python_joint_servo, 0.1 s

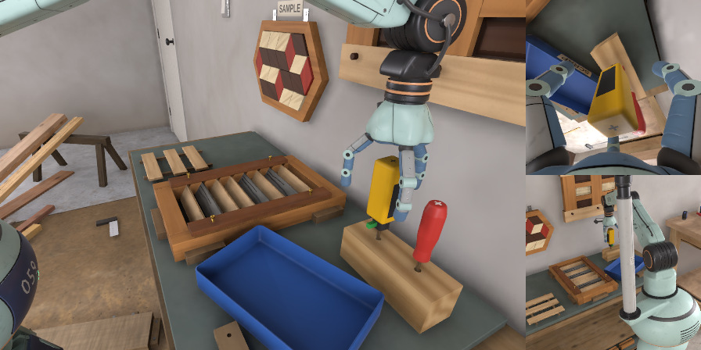R joints 14 57 49 -1 69 47, 642 -176 949, -3 -4 -100, 50 -87 2, 120, tips 0 -68 147, 59 34 147, -59 34 147. Torso joints 303. Base. Camera 268 -468 1207, 39 79 -47, 90 -44 0
arm.servo_j([0.249, 0.989, 0.859, -0.018, 1.213, 0.812])
arm.gripper.move(0.120)
arm.move_thumb(0.000, -0.068, 0.147)
arm.move_index(0.059, 0.034, 0.147)
arm.move_middle(-0.059, 0.034, 0.147)
torso.move(0.303)
base.move(0.000, 0.000, 0.000)

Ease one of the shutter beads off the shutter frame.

arm.servo_j([0.250, 0.952, 0.824, -0.017, 1.284, 0.809])
arm.move_index(0.058, 0.034, 0.147)
arm.move_middle(-0.060, 0.035, 0.147)
